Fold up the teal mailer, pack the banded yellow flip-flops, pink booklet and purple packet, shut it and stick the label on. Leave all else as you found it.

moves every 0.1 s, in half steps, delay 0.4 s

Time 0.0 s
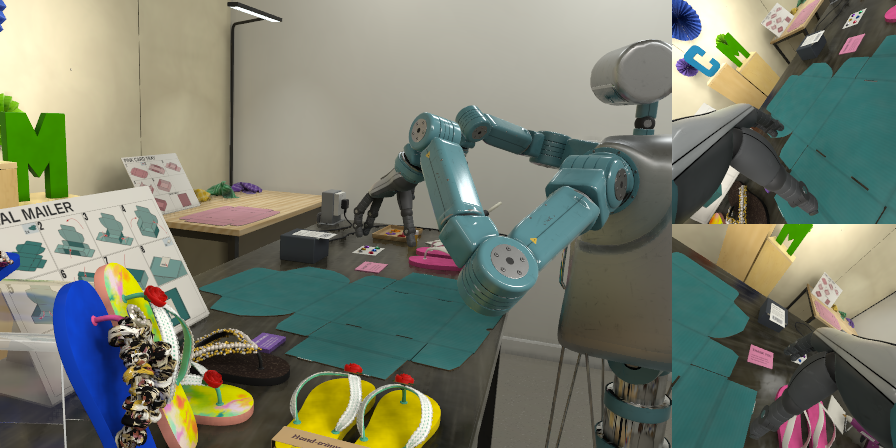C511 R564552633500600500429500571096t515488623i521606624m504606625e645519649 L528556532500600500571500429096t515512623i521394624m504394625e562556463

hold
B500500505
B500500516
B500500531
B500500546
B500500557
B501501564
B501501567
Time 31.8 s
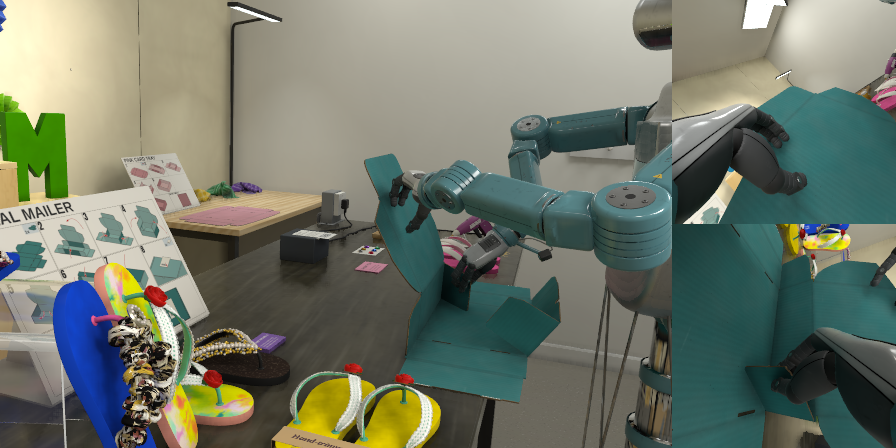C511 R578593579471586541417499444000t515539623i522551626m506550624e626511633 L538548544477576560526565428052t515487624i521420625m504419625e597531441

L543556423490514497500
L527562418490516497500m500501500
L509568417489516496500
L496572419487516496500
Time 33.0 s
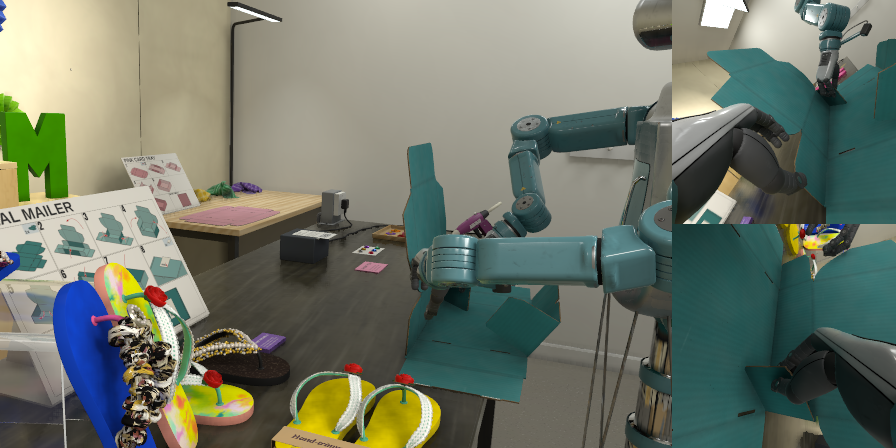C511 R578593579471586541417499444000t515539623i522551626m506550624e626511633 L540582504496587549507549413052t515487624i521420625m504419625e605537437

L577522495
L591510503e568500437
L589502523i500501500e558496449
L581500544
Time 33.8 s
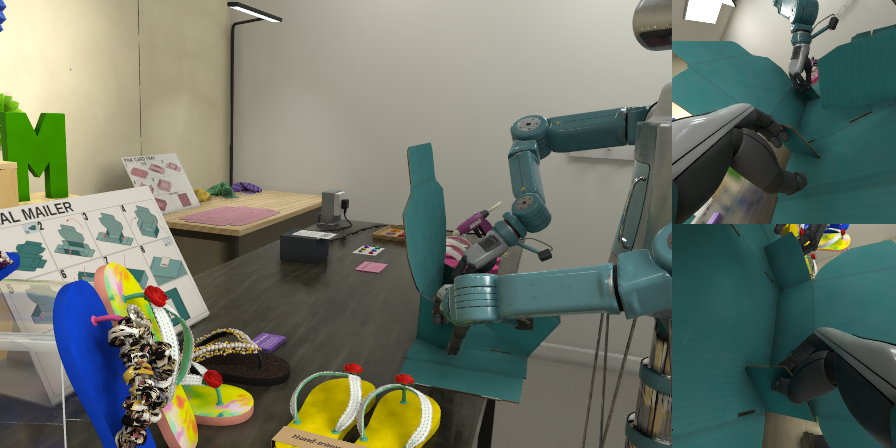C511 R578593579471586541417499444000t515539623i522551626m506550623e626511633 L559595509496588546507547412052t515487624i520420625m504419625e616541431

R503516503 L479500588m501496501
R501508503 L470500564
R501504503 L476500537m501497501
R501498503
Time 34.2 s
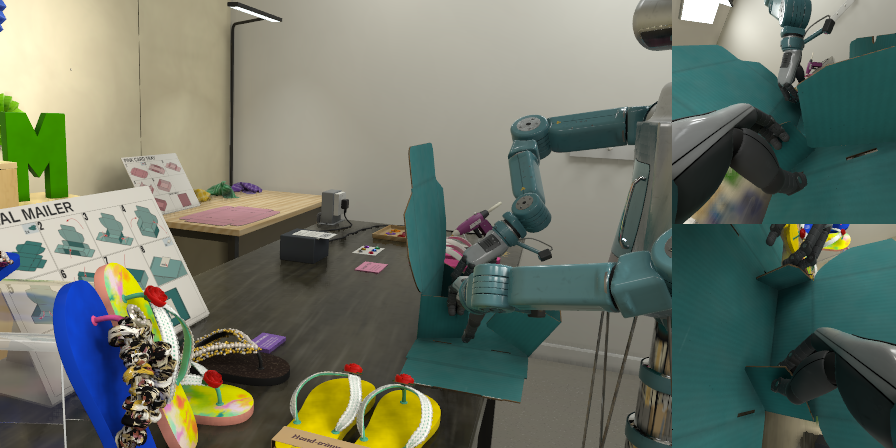C511 R578593579471586541417499444000t514539623i522551626m506550623e626511633 L565595527497588547507547412051t515487624i522420626m504422624e613544436

R502496501 L505498491
L516494467
L522484442m499500500
L524470417i500499500
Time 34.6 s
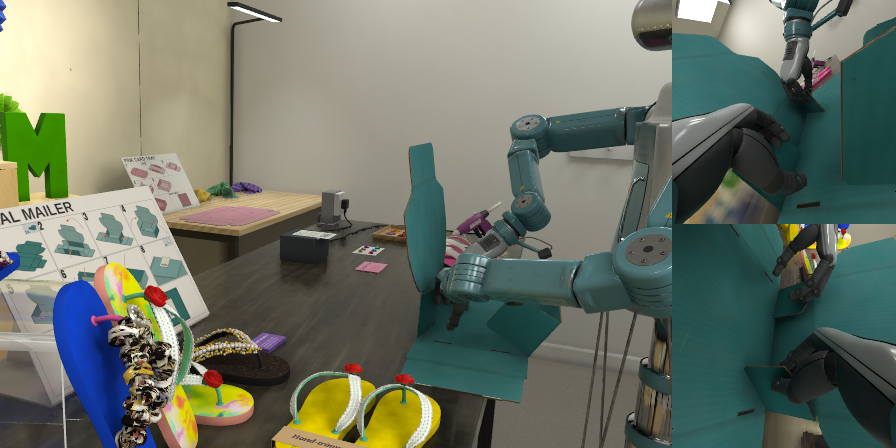C511 R578593580472587541417500444000t515539623i522551626m506550624e626510634 L560595536497588547507547412052t515487624i522420625m505419626e608547443

L521460404504494501500t500506500i500493500m499494499
Rm499490494 L519458399508488500500t500512500i500488500m500489499
L519464403510484501500t500516500i500484500m500485499
L520472414512484502500t500517500i499484500m500484500
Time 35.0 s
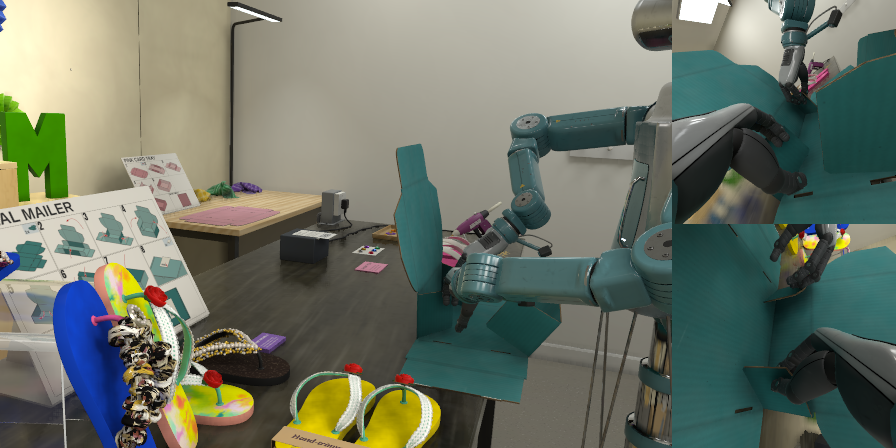C511 R578592580472587541417500444000t515539623i522550626m506551624e626510634 L565591525496588547507547412053t515487624i522420625m504418626e613541433

L522482421512482502500t500515499m500486500
L531500426512480502500i500493499m500491500
L543516429513480504500i500496499e600512483
R502508501 L550526426515478505500
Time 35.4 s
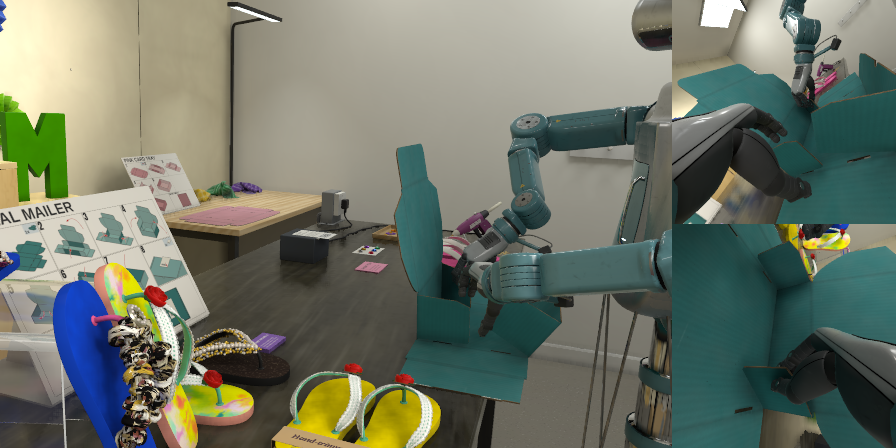C511 R578592580472587541417500444000t515539623i522550626m507551624e626510634 L569583505490585552515553416086t515503624i521402625m504403625e625528418

R502514501 L560532416515474505500
R500518500 L559534418513474506500
R499522502 L550530434511478505500
R499522504 L533520456508484502500
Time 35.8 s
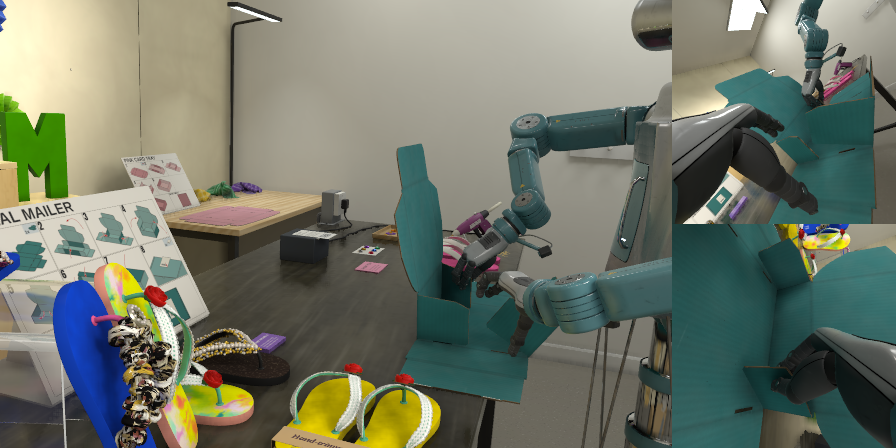C511 R578592580472587541417500444000t515539623i522550626m507551624e626510634 L577584490480579558525561425096t515512623i521394624m504394625e645529414

L513512479
hold
L497502501
hold
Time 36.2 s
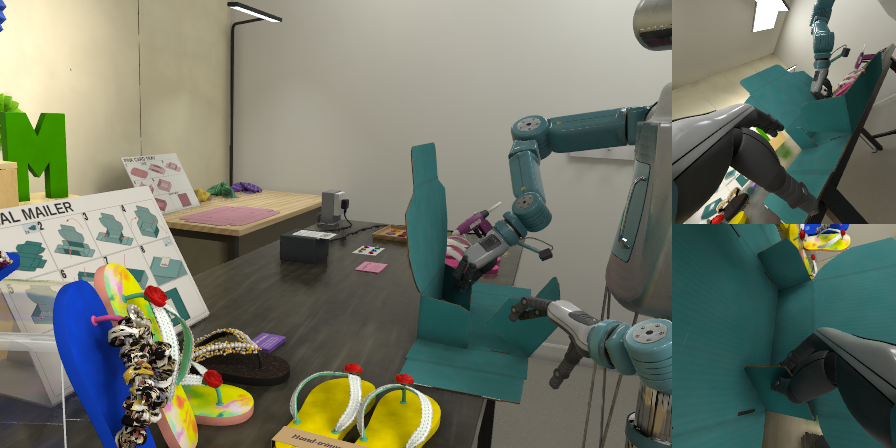C511 R578593579471587541417499444000t515539623i522550626m507550623e626511633 L587589476468573560534568435096t515512623i521394624m504394625e665533418

hold
hold
L496502501
L495502503
L495500503
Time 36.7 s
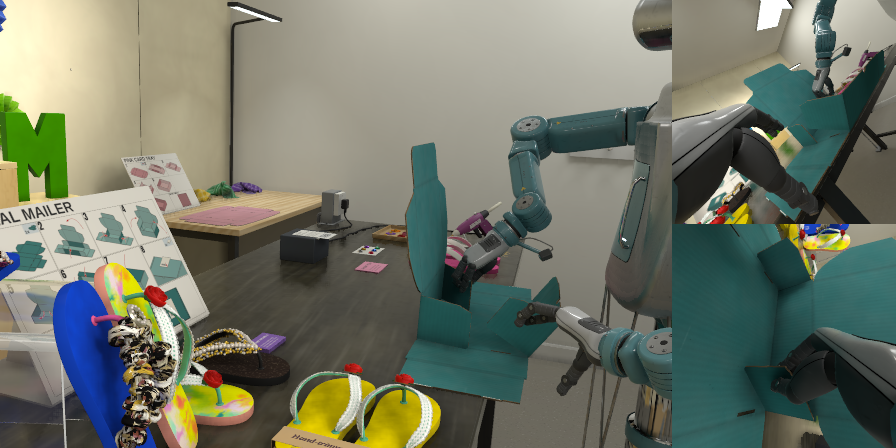C511 R578593579471587541417499444000t515539623i522550626m507550623e626511633 L587590475467573560535568436096t515512623i521394624m504394625e666533418

hold
hold
hold
R500524506 L508522494504494501500
R500526506 L519544487505488504500
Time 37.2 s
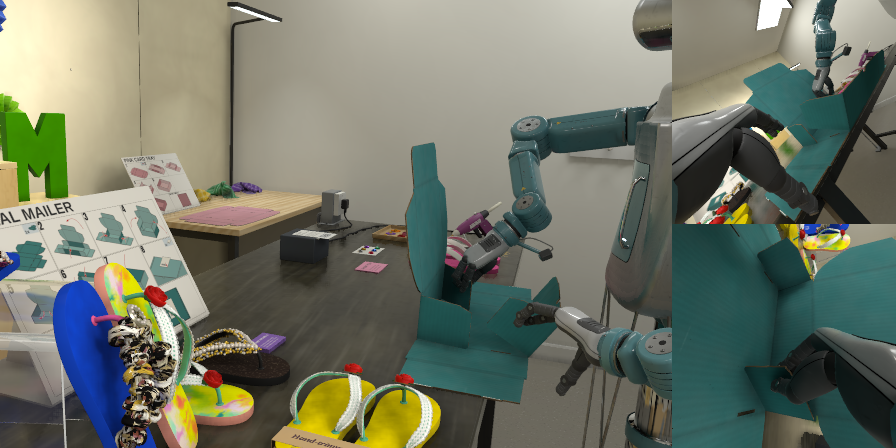C511 R578593579471587541417499444000t515539623i522550626m507550623e626511633 L587590475468573560535568435096t515512623i521394624m504394625e666533418

R502526507 L531570480509480505500
L539590476510476507500
L538602480510476507500
L527602487509480505500
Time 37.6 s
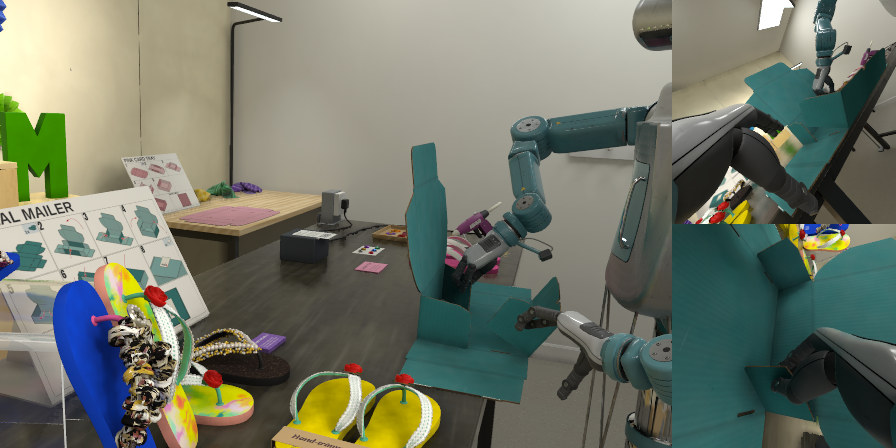C511 R578593579471586541417499444000t515539623i522550626m507550623e626512633 L589596473463571560537571440096t515512623i521394624m504394625e669537421

L508596502504486501500
L489584515500492500500
L470552522
L459520525
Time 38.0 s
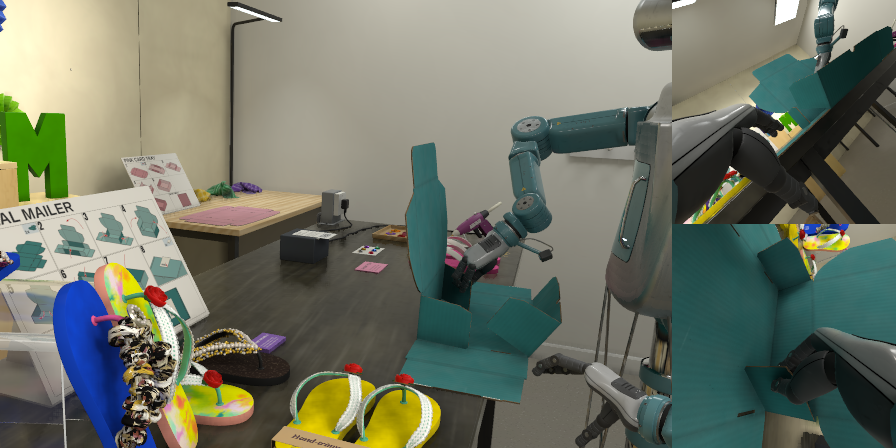C511 R578593579471586541417499444000t515539623i522550626m507550623e626512633 L596616470450564558542577452096t515512623i521394624m504394625e674551434

L457500524
L460488521
L471464514499504497500
L482440509501506498500e521474473
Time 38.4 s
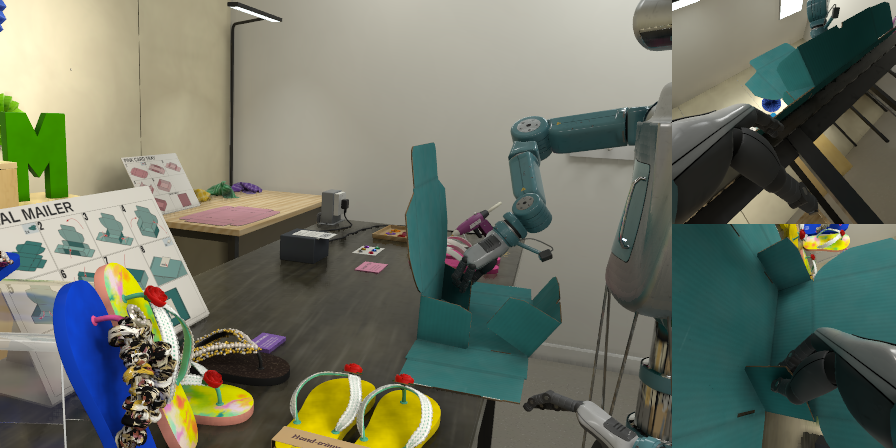C511 R578593579471586541417499444000t515539623i522550626m507550623e626512633 L591625474448564557543577453096t515512623i521394624m504394625e666559442

L495424511502508494500
L502416515503510490500
L505414525504512487500m500498500
L508416536503516482500
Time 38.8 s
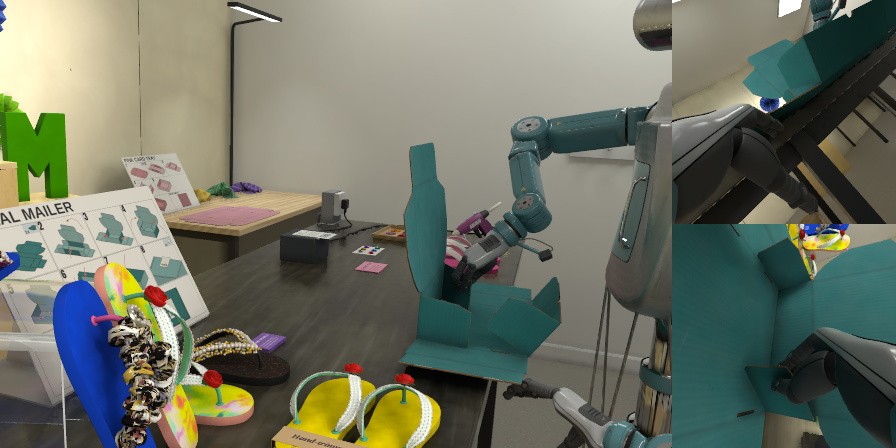C511 R578593579471586541417499444000t514539623i521550626m507550623e626512633 L585618477450564558542577452096t515512623i521394624m504395625e667557439

L513420546505518478500
L517426553506518475500
R502526507 L520432558504516472500
L520438565503518471500i501497499
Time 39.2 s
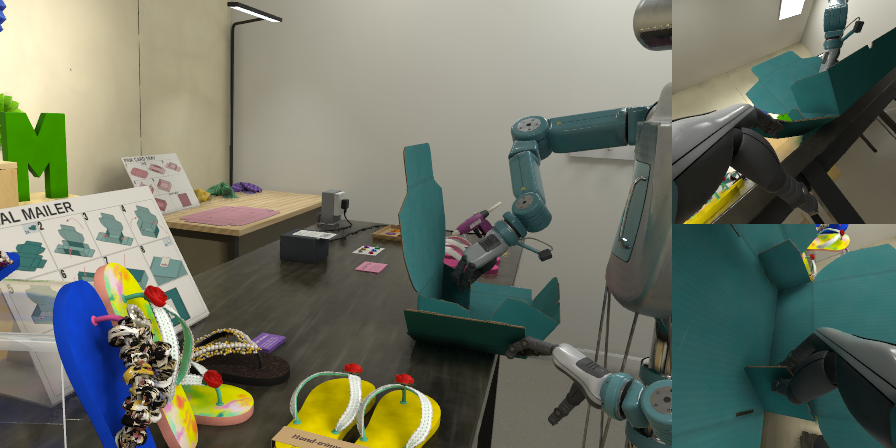C511 R578593579471586541417499444000t514539623i521550626m507550623e626512633 L587601482462568563546573449096t515512623i521396625m504394626e670545427

L520446569504518472500
L524452572504516472500i502497499
L526464573505516476500i502497499
L528480573507516483500
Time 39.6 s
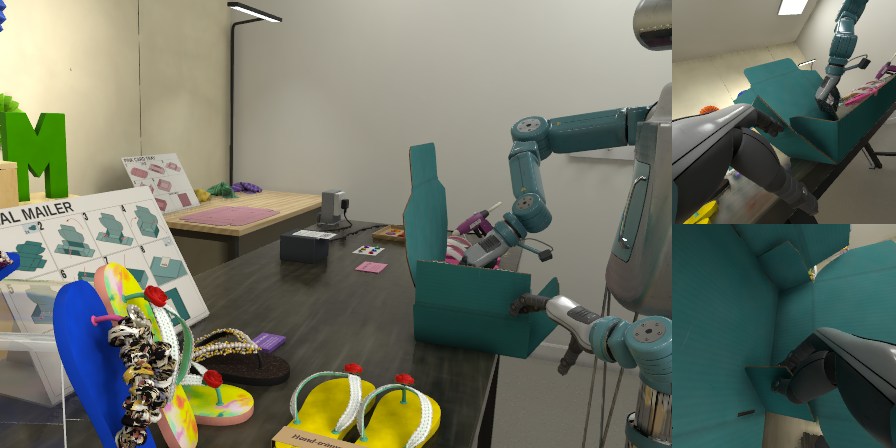C511 R578593579471586541417499444000t514539623i521550626m507550623e626512633 L593586494484572568553564444096t515512623i520396625m504393626e663532417

L520500569503512497500
L512514562498506508500i501500500
L497518556487498515500i500502501m501501500
L485516548476492518500i499502501
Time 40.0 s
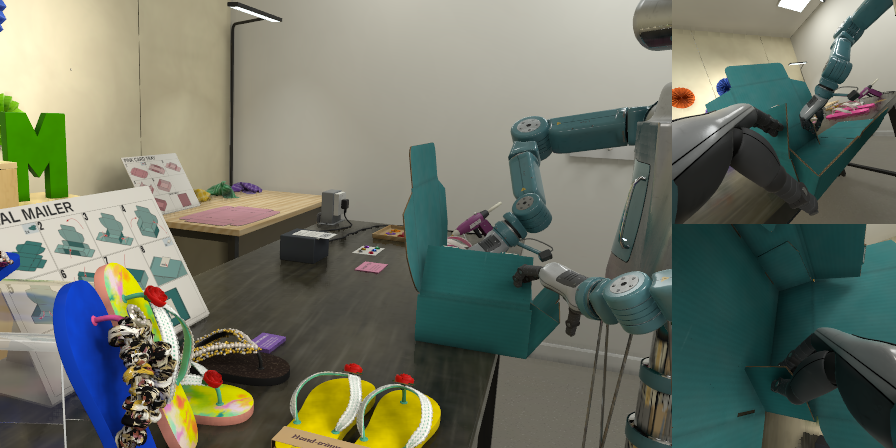C511 R578593579471586541417499444000t514539623i521550626m507550623e626512633 L599578509505570571557557441096t515512623i521392624m504393626e650527413

L474512538469490513500
L468506528469490507500
L466506521467490505500
L467510519465490504500m499501500
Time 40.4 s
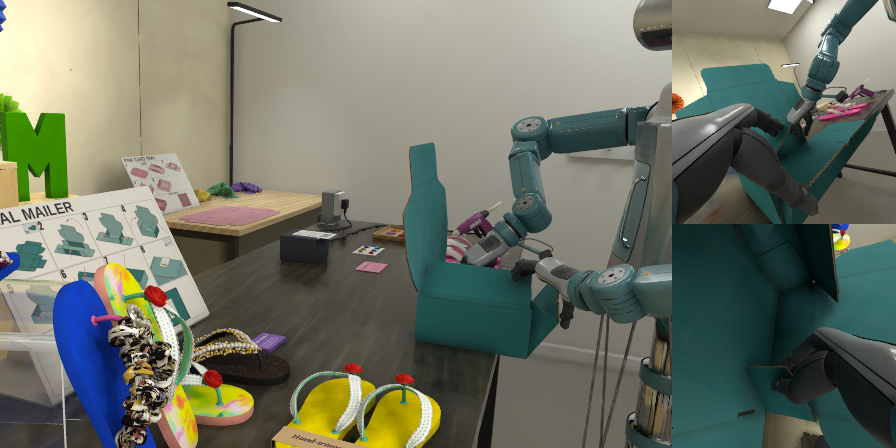C511 R578593579471586541417499444000t514539623i521550626m507550623e626512633 L600581521498576565552557436096t515513623i522394624m504393625e644532416

L471516514462490501500
L478522510461492498500
L489522501466500500500m499502501
L498520485474512502500t499499500
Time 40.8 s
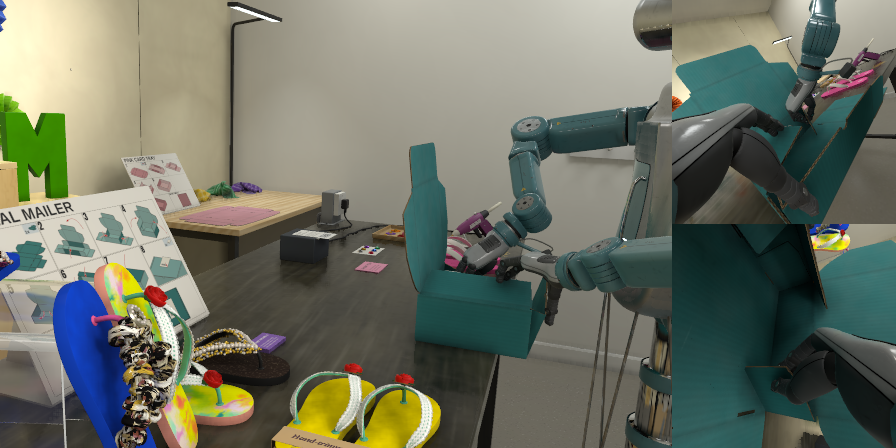C511 R578593579471586541417499444000t514539623i521550626m507550623e626512633 L593583525489588546555544429096t516513623i521394624m505393625e624528419

L503516476482524503500m499503501
L502510473491534501500m499506501
L499508475498538499500
L496508478501538498500m500508501
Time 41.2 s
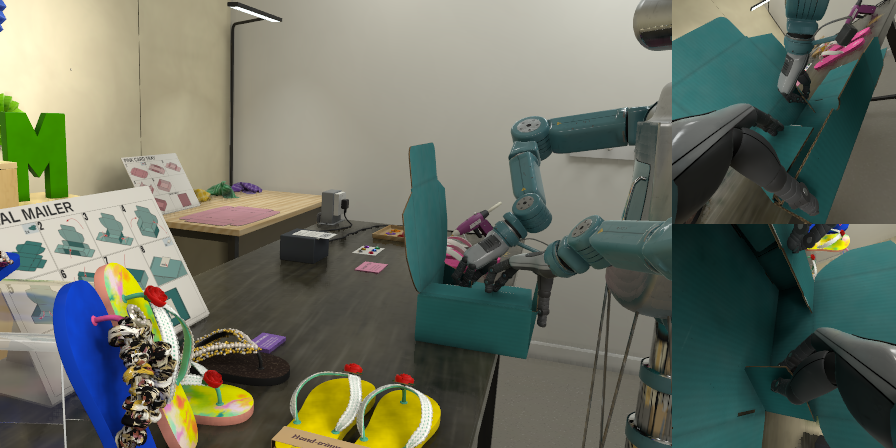C511 R578593579471586541417499444000t514539623i521550626m507550623e626512633 L592587523487597522552526418096t515512623i521394624m504390625e617529423

L494506486503536499500t500493501i500507501m501510501
L490504493504532499500m501508501
L486504498504526499500t500495501m501507501
L485506500503522499500m501506501
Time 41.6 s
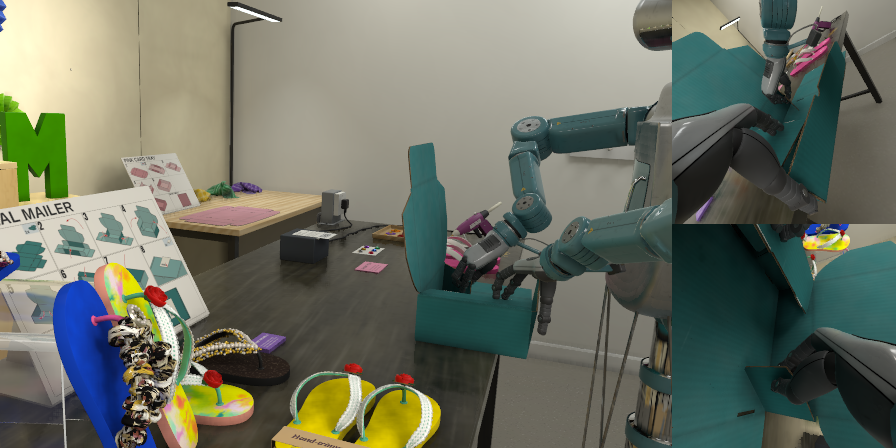C511 R578593579471586541417499444000t514539623i521550626m507550623e626512633 L592588519492597523531524408096t515512623i521394624m503391624e614519420

L485506500503518499500t500499501m501501501
L485506502503518499500m501506500
L485506502502522501500m500507500
L484506504504522501500t500496499i500506500m500505500
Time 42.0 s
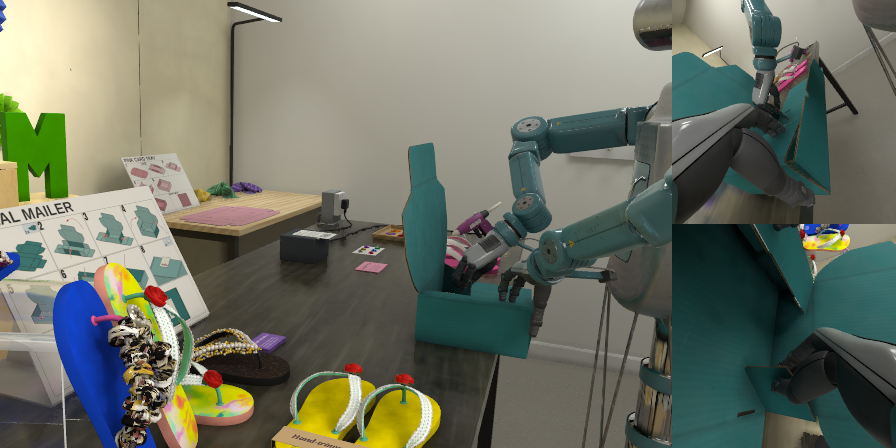C511 R578593579471586541417499444000t514539623i521550626m507550623e626512633 L590588518497596527510528404092t515505624i521400625m504396625e609513422

L486506504503518499500t500491499i500511500m500509500
L486508506503516499500t500494500i500502501m500502501
L486508506500514500500t500498501i500503501m500502500e485508514
L486508506500514500500m500501501e486506512
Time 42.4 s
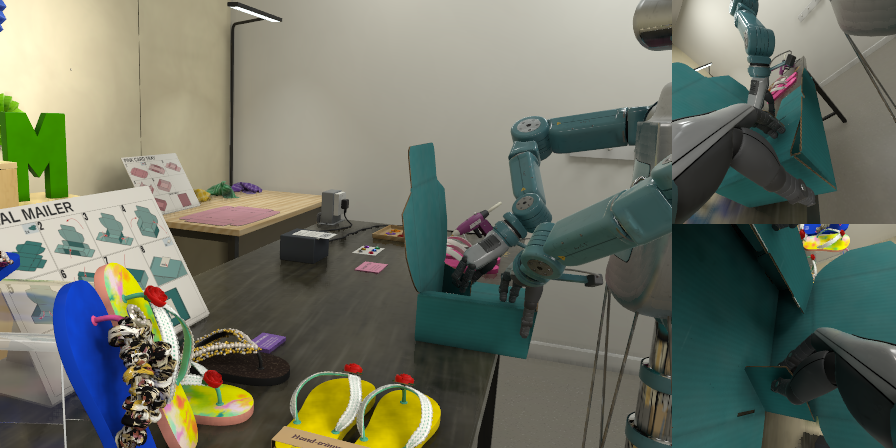C511 R578593579471586541417499444000t514539623i521550626m507550623e626512633 L589588518501595530497530405088t515504625i521402625m504399625e607515423

L486508506500514500500t500495500i500508500m500506500e485510516
L487510507500512500500t500495500
L488508505500508500500
L489508503500506500500
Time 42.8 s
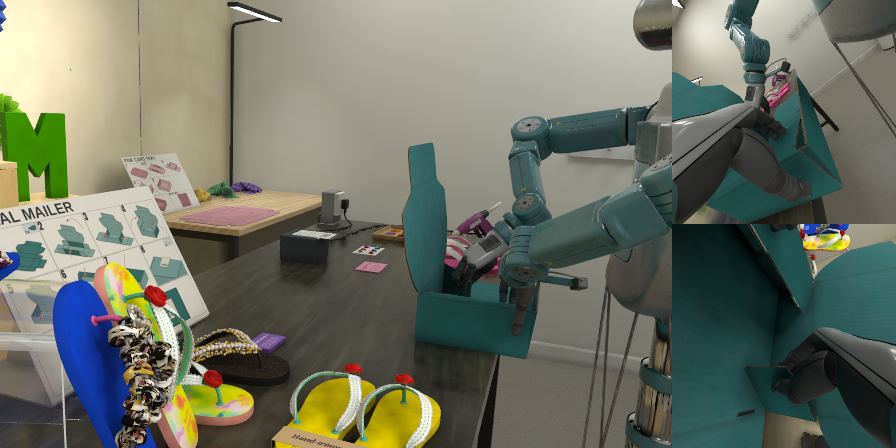C511 R578593579471586541417499444000t514539623i521550626m507550623e626512633 L587589520506595531484532406079t515498625i521406626m504403625e604517426

L491506501t500497500i499505500m500503500
L491506501497498501500i499505500m500503500
Li499505500m500503500
Lt500498499i500506500m500504500
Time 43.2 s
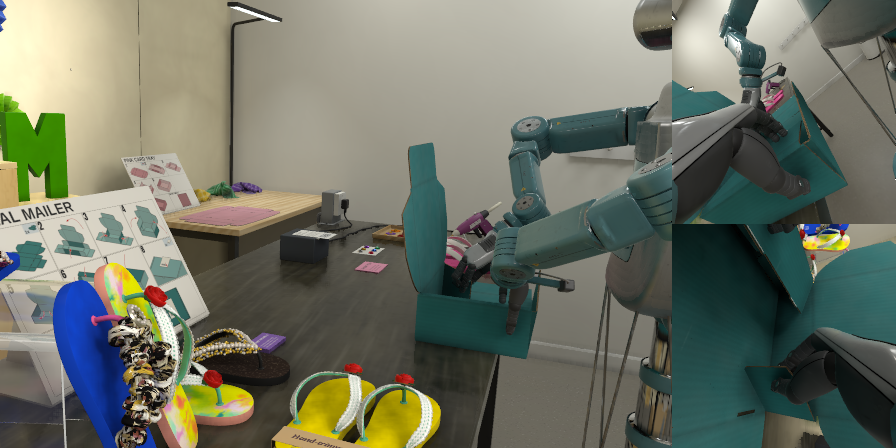C511 R578593579471586541417499444000t514539623i521550626m507550623e626512633 L586589521508595532478533408071t515494625i522409625m504407625e602519428

Lt500498499
L491508501496502501500t500497500i500507500m500505500
L487512502493506502500t500496500i499507500m500506500
L484514505491510503500t500496500i499507500
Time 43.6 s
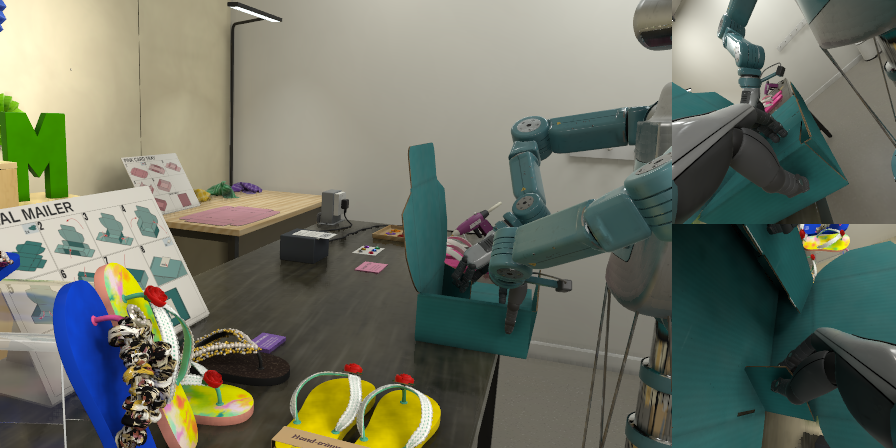C511 R578593579471586541417499444000t514539623i521550626m507550623e626512633 L586589521508595531478532408066t515491625i521411625m504409625e602519429

L484514505491510503500t500496500
L485514508491510503500t500495500i500506500m500503500
L485514508491508503500t499495500i500506500m500503500
R502524507 L487516507486506504500t499495499
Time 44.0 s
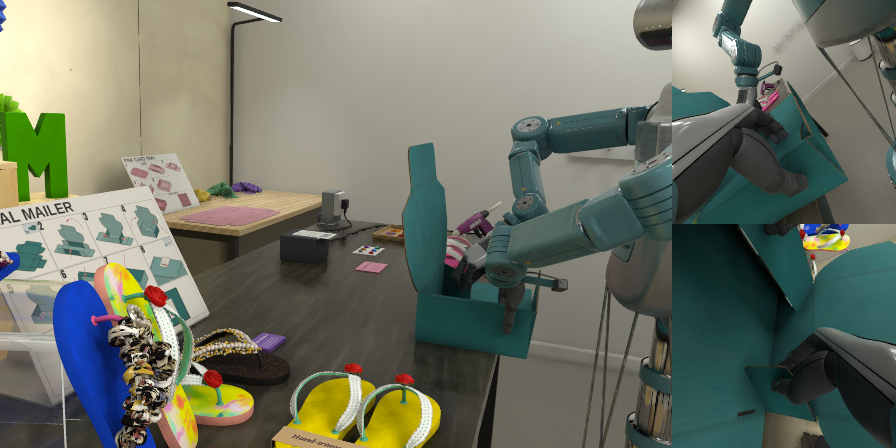C511 R578593579471586541417499444000t514539623i521550626m507550623e626512633 L585590521508596527473528408060t516489625i521415625m504413625e600519431

R502520507e499500497 L490518505478502504500t499494499i499505500m500503500
R500514506e499498497 L491518503474500502500t499494499m500503500
R500510506 L492516504477498501500t499495500i499505500m500504500
R500508506 L493514502477498499500t499495500i500505500
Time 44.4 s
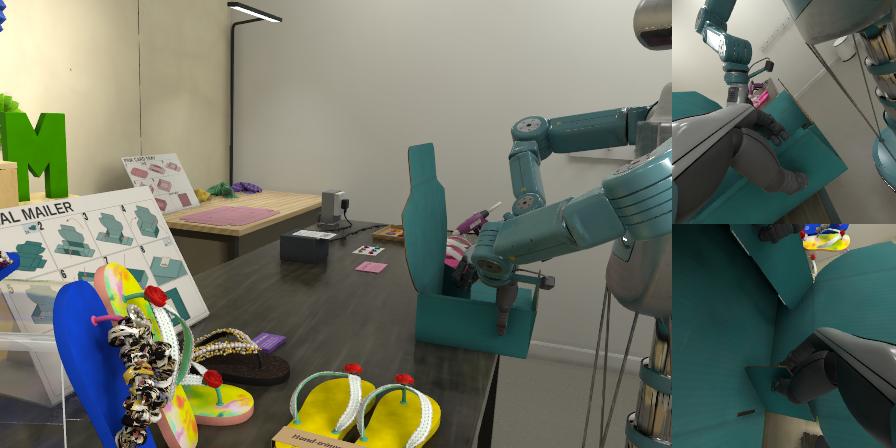C511 R578593579471586541417499444000t514539623i521550626m507550623e626512633 L584593521508598517465519408053t516486624i522419625m504417625e597520434

R499504504 L494512500480500498500t499495500i500505500m500504500
R499502504 L494510500480502498500t500494500i500505500
L496508499480502498500t500494500i500505500m500504500
R499506502 L496506499484500499500t500493499i500506499m500504499
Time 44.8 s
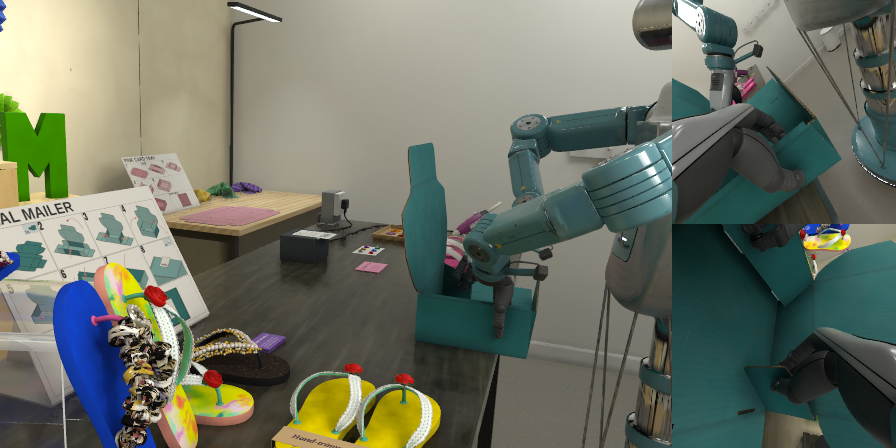C511 R578593579472587541417500444000t515539623i522550626m507550623e626510633 L583595521507600502466505406046t515482624i521422625m504420625e592518439

L496506499486500498500t500492498i500507499m500505499
L496508501486502491500t500491498i500507499m500505499
L496508501484502483500t500491498i500507499m500504500
L495506503486502477500t499491499i500507499m500503500
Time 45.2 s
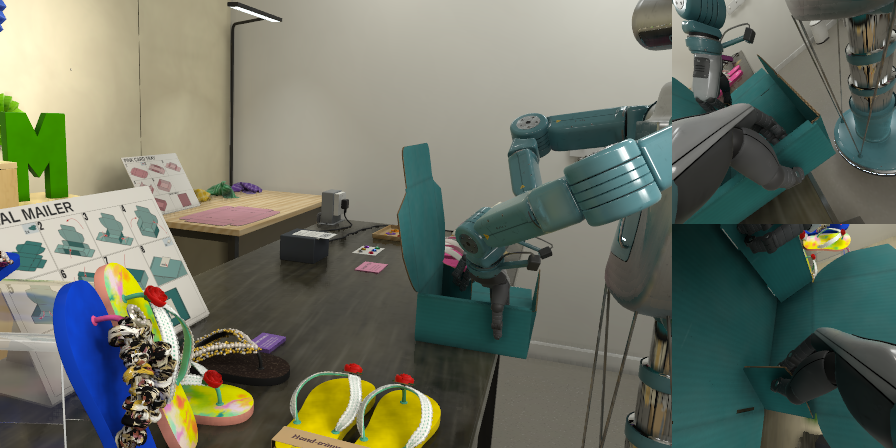C511 R578593579472587541417500444000t515539623i522550626m507550623e626510633 L582597520509599488465492407037t516478624i521427625m504424625e589518444

L495504503489500474500t499490498i500507499m500503500
L496504501498498479500t499489498i499507499m500503500
L496502499507496483500t500487497i499508498m500504499e501508504
L496500499513494485500t500486497i499508498m500504499
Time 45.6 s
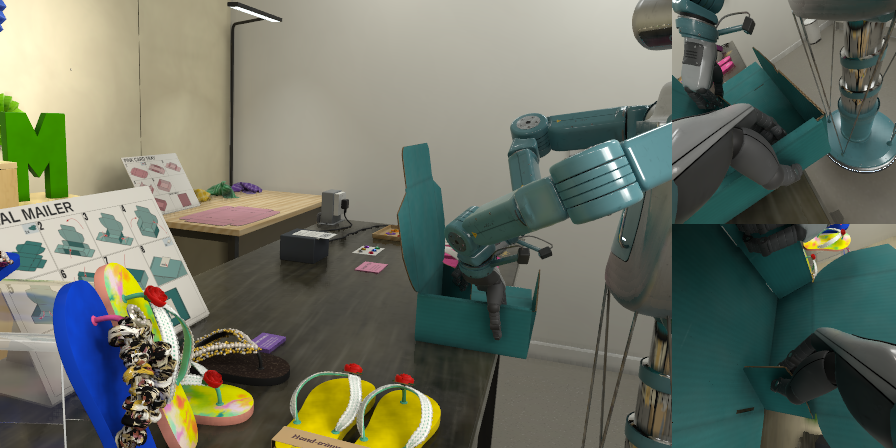C511 R578593579472587541417500444000t515539623i522550626m507550623e626510633 L581597520519596478462487408029t516474623i521431625m504429624e586519450

L496500499515492486500t500485496i500509498m500505499
L497502497514492488500t500485496i500509498
L497500497514492488500t500485496i500509498m500504500
L496500499514492488500t499485496i500509498m500504500
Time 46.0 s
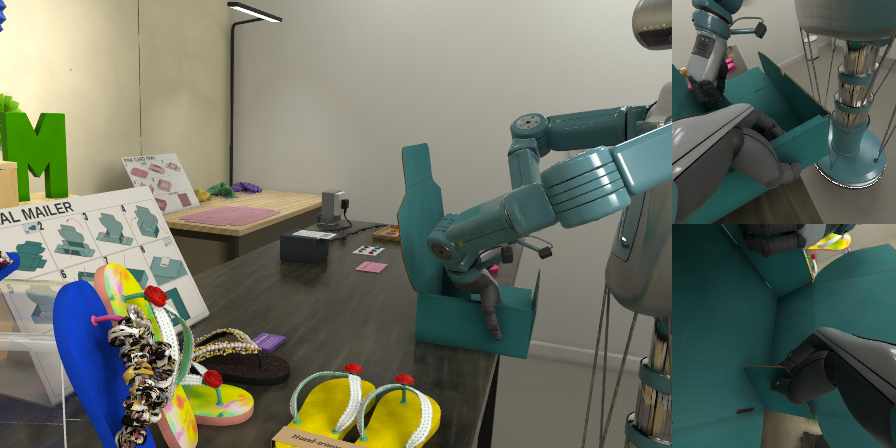C511 R578593580472587541417500444000t515539623i522550626m507550623e626510633 L581597519534592482464496407020t516470623i521436624m504433624e585521452

L496502499514492488500t499485495i500511497m500504499
L497502497512492487500t499484495i499513496m500505499
L497502497513492485500t500483494i499514495m500506498
L495502496515492486500t500483494i499514495m500506498
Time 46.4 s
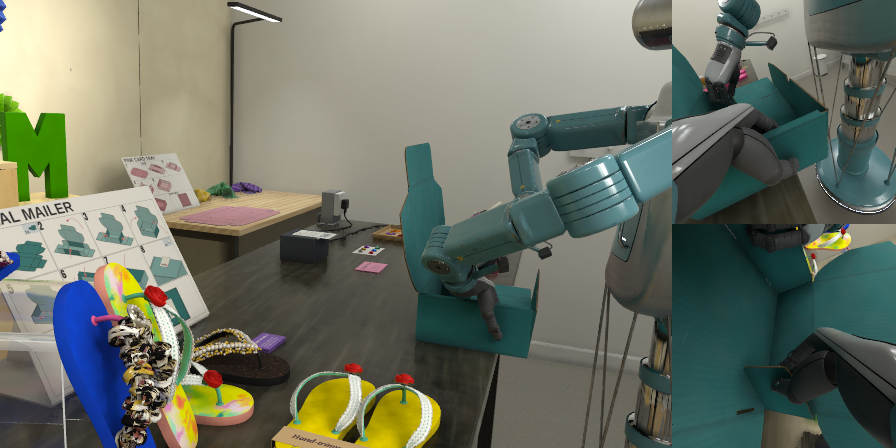C511 R578593580472587541417500444000t515539623i522550626m507550623e626510633 L581597518542590492468506405013t516466623i521438624m504437624e587524450

L495502496514490488500t500483494i499512496m500505499
L496502499509492492500t500482493i499513495
Lt501482493i499515494m500506499
Lt501480492i500518493m500507497
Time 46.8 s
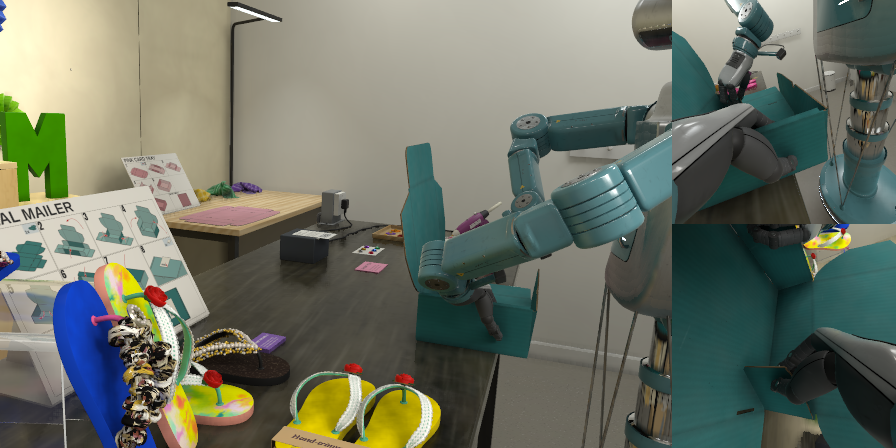C511 R578593580472587541417500444000t515539623i522550626m507550623e626510633 L581598517551586503475518405005t516461622i521442624m504441623e589528450

Lt501479491i500518492m500508497
hold
Lt501477489i498519491m501508496
hold
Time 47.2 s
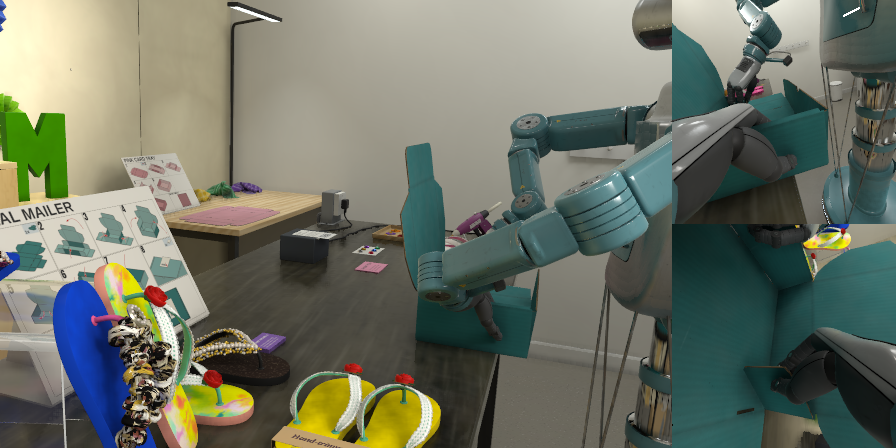C511 R578593580472587541417500444000t515539623i522550626m507550623e626510633 L580597517554584507479522405004t516461622i522442625m504441624e590529450

L500502500496504499500t501475488m501509496
L502502501486510498500t499473487
L501504503477516499500
L501508504471520499500t500471486i490519491m500509496
L501510503469520499500e472488550
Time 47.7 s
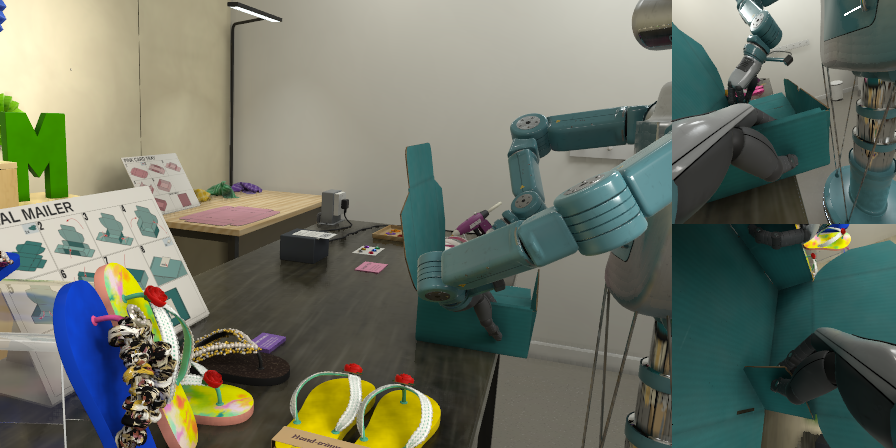C511 R578593580472587541417500444000t515539623i522550626m507550623e626510633 L580598518554584507479522405003t518462623i529444624m505442623e590529450

L501512503468520496500e475490555
L500514500472518496500i490519490m500507496e482496553
L499518497481510492500
L499522496492504491500
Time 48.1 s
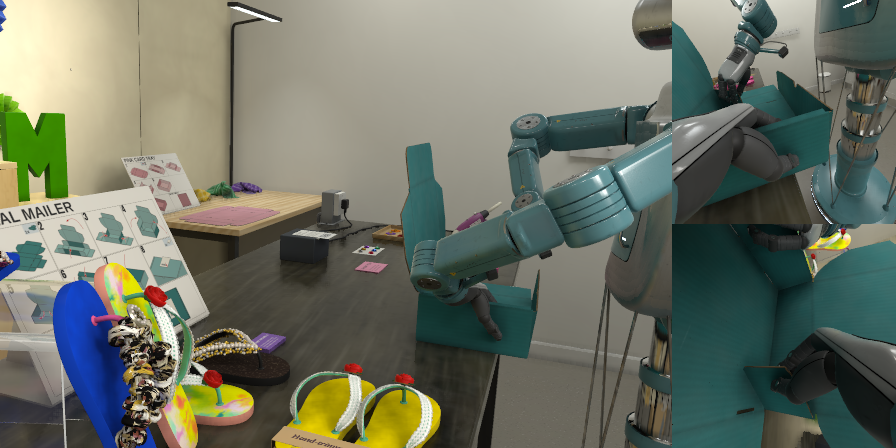C511 R578593580472587541417500444000t515539623i522550626m507550623e626510633 L580598518553584485467503406003t518462623i530445624m505444623e585526457

L497526495t502469484i496520491m499506498
L497526495497500497500
hold
hold
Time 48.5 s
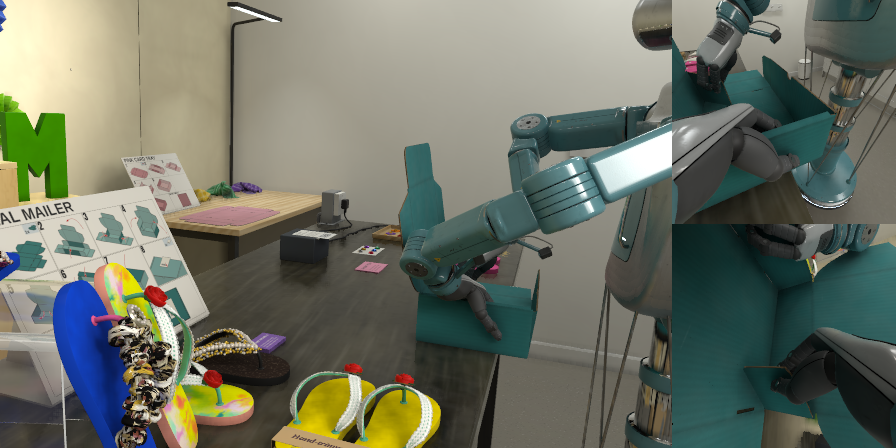C511 R578593580472587541417500444000t515539623i522550626m507550624e626510633 L580598518554579470460492409003t518462623i522444624m505444622e582526466

L500518494
L500514494
Rt504533483m498490494 L499514496
hold
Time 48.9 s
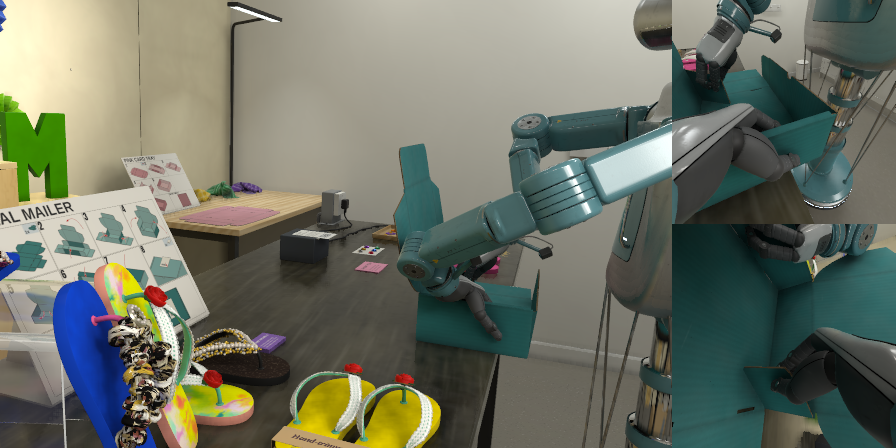C511 R578593580472587541417500444000t515539623i522550626m507550624e626510633 L580598518554579470459492409003t520462623i524444625m504444622e582526466

hold
hold
L500512494501500503500
Rm503489494 L502512494503500505500t499475489i495516493m501505499
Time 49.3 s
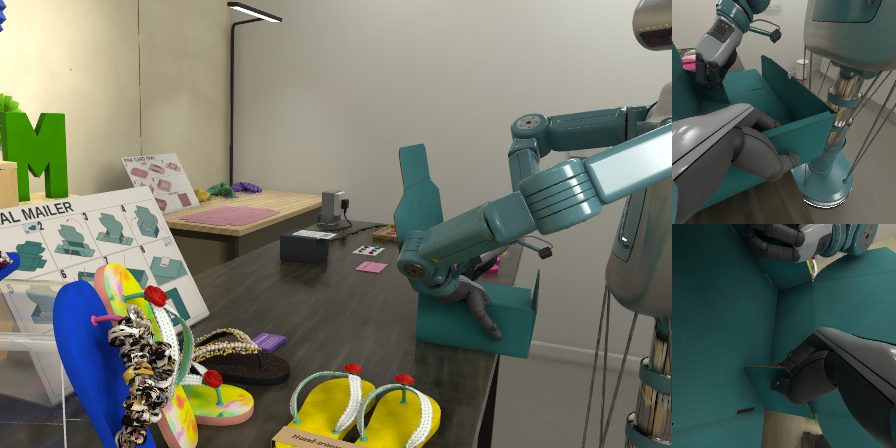C511 R578593580472587541417500444000t514539623i522550626m503550623e626510633 L580598518554578469459492409003t519462623i524444625m504444622e582526466

L499518496498498499500t499481492i496512495m501503500
L499526496496498492500t498485494i497510496m501502500
L499532497496500492500t498487495i500509496m500501500
L499534496t497489496i499508497
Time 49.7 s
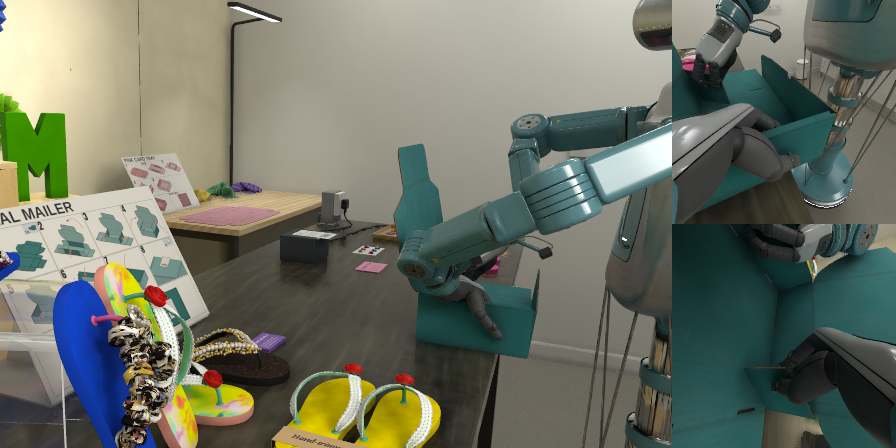C511 R578593580472587541417500444000t514539623i522550626m502550623e626510633 L580598518552580470459493409003t519462623i524444625m504444622e582526464

L500532494497498495500t497490497i499506498
Lt497490497m500500501
L500520494t497491497i500505498
L502512492
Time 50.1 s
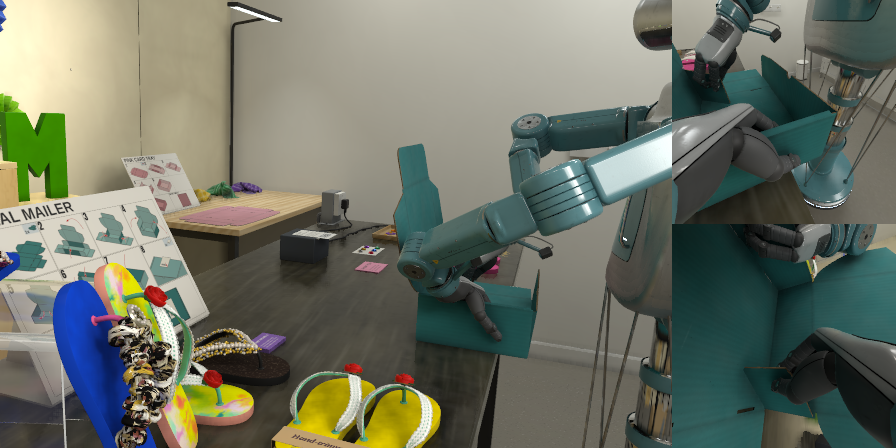C511 R579593580472587541417500444000t514539623i522550626m504550624e626510633 L580599518553579470459492409005t520463623i521444624m505443623e582527466

L502510492t497491497
Lt497492498
hold
Li499505499
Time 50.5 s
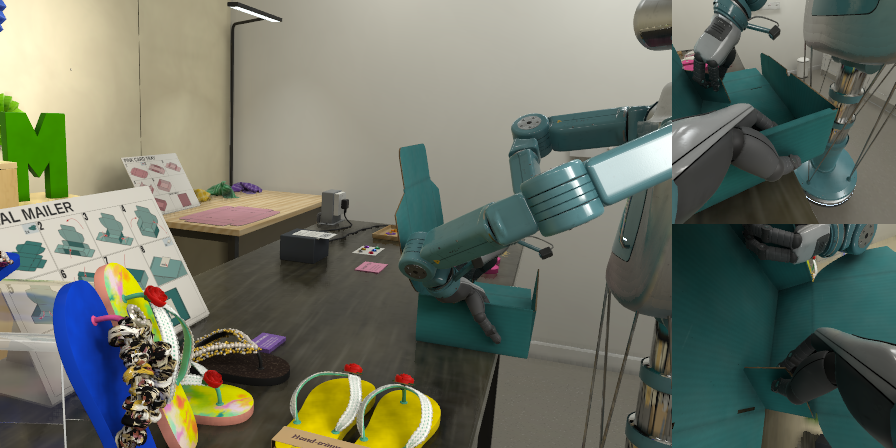C511 R578593580472587541417500444000t514539623i522550626m504550624e626510633 L580600518551580470459492409006t519464623i521444624m504443624e582527466

Lt498491497i499506498
R498502499500500500500
hold
hold
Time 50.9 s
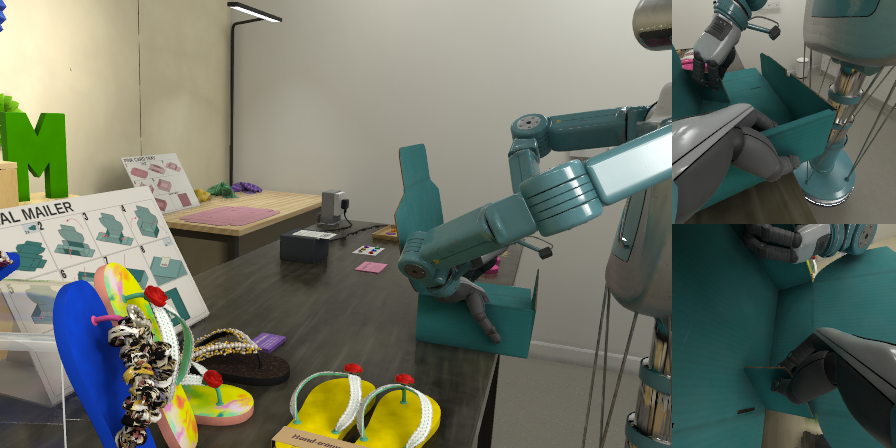C511 R578593580472587541417500444000t514539623i522550626m504550624e626510633 L580599518552580470459492409006t518464624i521443625m504442624e582527466

hold
Rt502521492i498484493m501493496
R498504499t500504499i500497499m500499499
Rt500499500i501501500m500501500
Rt500499500i501501500m499501500
R497504501501500498500t500499500i500502500m500502500 Lt499492497i500506498
Rt501498500i500502500m500503500
Rt501493500i500511500m500509501
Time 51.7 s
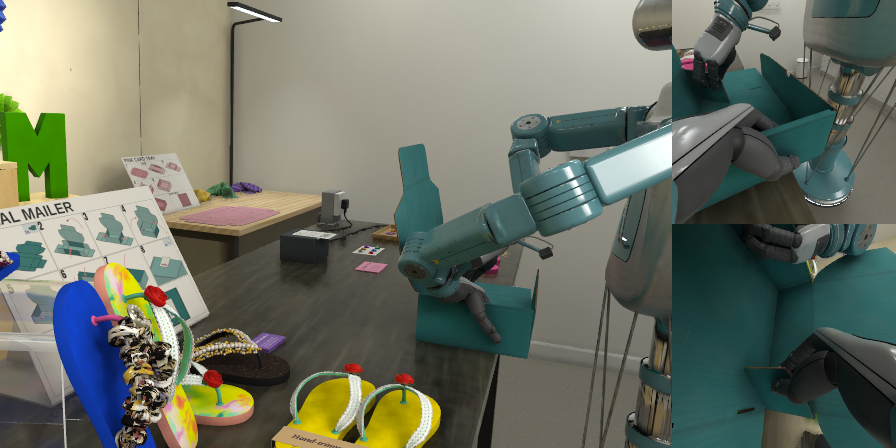C511 R578593580472587541417500444000t514537624i521551626m505551624e626510633 L580599518552580470459492409006t518464624i521443625m504442624e582527466

Rt501486500i500519501m500514501
Rt501484500i500518500m500518501
Rt501483500i500518499m500519500
Rt501483500i500516499m500518500
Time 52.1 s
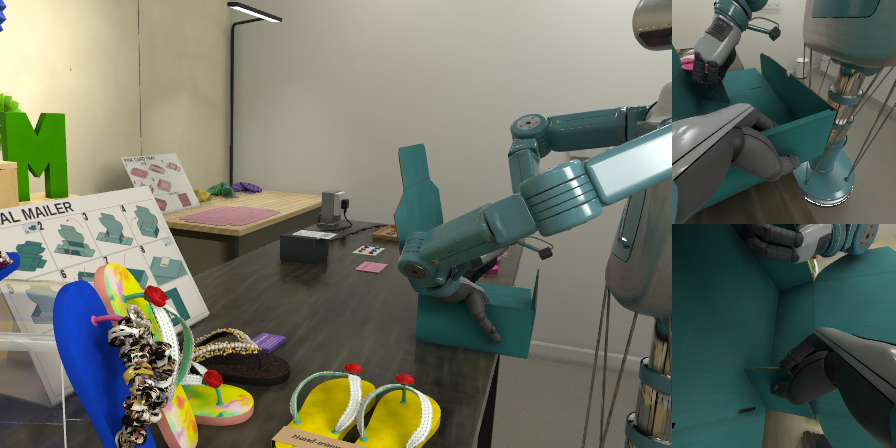C511 R578593580472587541417500444004t514535624i522553626m504554624e626510633 L580599518552580470459492409006t518464624i521443625m504442624e582527466

R498502499t500484500i500515499m500516500
Rt500490500
Rt500495500
hold
